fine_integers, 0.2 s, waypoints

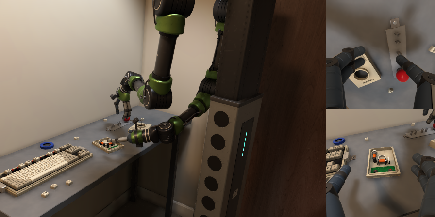R 329 201 884, 94 -4 -34, -4 -100 0, 111, tips 0 -65 145, 12 64 147, -12 64 147. L 533 9 901, 7 -1 -100, 99 -14 8, 56, tips 0 37 146, 12 -35 147, -12 -36 147. Base. Camera -537 1038 1417, 58 -76 -30, -78 -62 8
32914,20065,88404,25532,-602,17895,11132,0,-6459,14531,1152,6384,14670,-1151,6383,14670,53267,898,90052,23308,20209,777,5558,0,3678,14553,1152,-3543,14672,-1151,-3637,14669,0,0,0

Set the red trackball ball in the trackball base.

32883,20065,88398,25548,-593,17894,11153,0,-6482,14526,1152,6368,14690,-1151,6368,14690,57852,-5858,90069,24085,19781,257,5604,0,3751,14555,1152,-3547,14660,-1151,-3664,14673,3,4,0
